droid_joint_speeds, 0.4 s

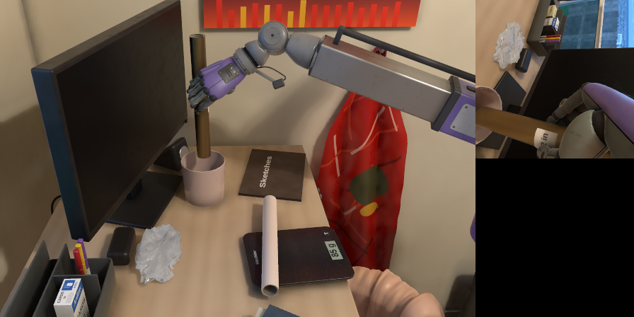R joints -69 105 261 26 -58 -93, 304 838 268, 47 53 -71, -78 62 -5, 28, tips 16 23 122, 22 67 123, 4 67 123, -13 62 120, -27 63 107. Torso joints 692. Camera -685 787 699, 86 -3 -51, -3 -100 0

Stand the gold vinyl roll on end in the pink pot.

[0.00, -0.19, -0.033, 0.04, 0.17, -0.11, 0.85, 0.000, 0.000, 0.000, 0.000, 0.000, 0.000, 0.000, 0.000, 0.000, 0.000, 0.000, 0.000, 0.000, 0.000, 0.000, 0.000]
